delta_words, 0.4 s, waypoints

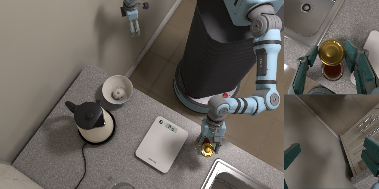R -74 1185 806, 0 100 0, 23 0 -97, 120. L 248 1144 171, -4 83 -55, -100 0 6, 58. Camera 1280, -2 94 34, 100 2 0

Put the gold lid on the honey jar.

R right 0 tipaway 0 L down 9 away 38 tipaway 1 close 9
